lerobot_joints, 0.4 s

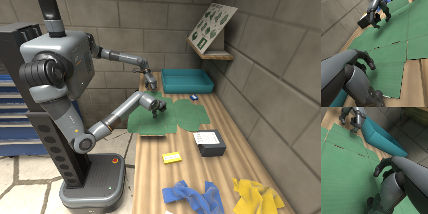R joints 11 13 -39 108 27 -59 -12, 501 56 26, 12 17 -98, 53 82 21, 32, tips 17 13 110, 27 80 112, 6 44 75, -13 40 67. L joints -14 62 -2 114 90 -53 -47, 451 337 20, 7 -11 -99, -60 79 -13, 33, tips 17 -13 110, 27 -80 112, 6 -44 75, -13 -40 67. Torso joints 682. Base. Camera 434 -744 662, 8 80 -59, 100 -6 5
{"right_j1.pos": 11.3, "right_j2.pos": 13.0, "right_j3.pos": -38.6, "right_j4.pos": 108.0, "right_j5.pos": 27.0, "right_j6.pos": -59.2, "right_j7.pos": -12.0, "right_grip.pos": 34, "right_thumb_x.pos": 17.0, "right_thumb_y.pos": 12.8, "right_thumb_z.pos": 110.1, "right_index_x.pos": 26.9, "right_index_y.pos": 79.7, "right_index_z.pos": 111.8, "right_middle_x.pos": 5.6, "right_middle_y.pos": 43.7, "right_middle_z.pos": 74.6, "right_ring_x.pos": -13.1, "right_ring_y.pos": 40.2, "right_ring_z.pos": 66.7, "left_j1.pos": -14.0, "left_j2.pos": 61.9, "left_j3.pos": -2.1, "left_j4.pos": 113.6, "left_j5.pos": 90.1, "left_j6.pos": -52.9, "left_j7.pos": -46.9, "left_grip.pos": 34, "left_thumb_x.pos": 17.4, "left_thumb_y.pos": -12.7, "left_thumb_z.pos": 110.3, "left_index_x.pos": 26.9, "left_index_y.pos": -79.9, "left_index_z.pos": 111.6, "left_middle_x.pos": 5.6, "left_middle_y.pos": -43.8, "left_middle_z.pos": 75.0, "left_ring_x.pos": -13.1, "left_ring_y.pos": -40.2, "left_ring_z.pos": 66.9, "t1.pos": 681.7, "forward.pos": 0.0, "left.pos": 0.0, "turn_left.pos": 0.0}

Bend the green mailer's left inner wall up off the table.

{"right_j1.pos": 10.7, "right_j2.pos": 12.7, "right_j3.pos": -39.5, "right_j4.pos": 103.9, "right_j5.pos": 27.1, "right_j6.pos": -54.9, "right_j7.pos": -13.6, "right_grip.pos": 34, "right_thumb_x.pos": 16.5, "right_thumb_y.pos": 12.7, "right_thumb_z.pos": 110.5, "right_index_x.pos": 27.6, "right_index_y.pos": 79.8, "right_index_z.pos": 111.8, "right_middle_x.pos": 5.6, "right_middle_y.pos": 43.7, "right_middle_z.pos": 74.7, "right_ring_x.pos": -13.0, "right_ring_y.pos": 40.2, "right_ring_z.pos": 65.9, "left_j1.pos": -13.1, "left_j2.pos": 60.7, "left_j3.pos": -3.4, "left_j4.pos": 110.9, "left_j5.pos": 90.2, "left_j6.pos": -52.7, "left_j7.pos": -49.4, "left_grip.pos": 34, "left_thumb_x.pos": 17.3, "left_thumb_y.pos": -12.6, "left_thumb_z.pos": 110.2, "left_index_x.pos": 26.9, "left_index_y.pos": -80.4, "left_index_z.pos": 111.7, "left_middle_x.pos": 5.6, "left_middle_y.pos": -44.2, "left_middle_z.pos": 75.0, "left_ring_x.pos": -13.1, "left_ring_y.pos": -40.2, "left_ring_z.pos": 66.6, "t1.pos": 681.6, "forward.pos": -0.1, "left.pos": 0.0, "turn_left.pos": 0.0}
